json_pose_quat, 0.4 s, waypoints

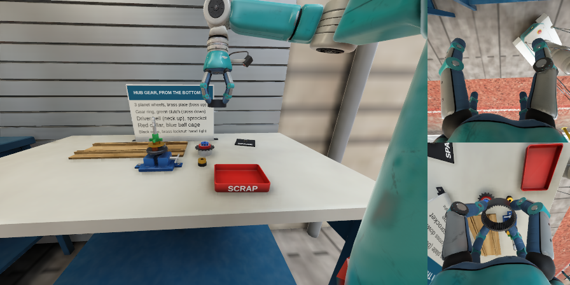R 458 -406 203, 0 1 -100, 4 100 1, 54, tips 0 -34 123, 34 0 122, 0 34 122, -33 0 122. L 471 249 131, 0 0 -100, 0 -100 0, 126, tips 0 73 123, 73 0 123, 0 -73 123, -73 0 123. Base. Head -46 18. Camera 142 -67 216, 66 -68 -32, -72 -70 0
{"right": {"position": [0.458, -0.406, 0.203], "rotation": [0.001, 0.021, 1.000, 0.004], "gripper": 0.054, "thumb": [0.000, -0.034, 0.123], "index": [0.034, 0.000, 0.122], "middle": [0.000, 0.034, 0.122], "ring": [-0.033, 0.000, 0.122]}, "left": {"position": [0.471, 0.249, 0.131], "rotation": [0.000, 1.000, 0.000, -0.001], "gripper": 0.126, "thumb": [0.000, 0.073, 0.123], "index": [0.073, 0.000, 0.123], "middle": [0.000, -0.073, 0.123], "ring": [-0.073, 0.000, 0.123]}, "base": [0.000, 0.000, 0.000], "head": [-0.798, 0.320]}

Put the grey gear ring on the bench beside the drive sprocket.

{"right": {"position": [0.430, -0.455, 0.142], "rotation": [-0.001, 0.046, 0.999, 0.002], "gripper": 0.039, "thumb": [0.000, -0.019, 0.118], "index": [0.012, 0.000, 0.115], "middle": [0.000, 0.012, 0.115], "ring": [-0.012, 0.000, 0.115]}, "left": {"position": [0.471, 0.249, 0.130]}}
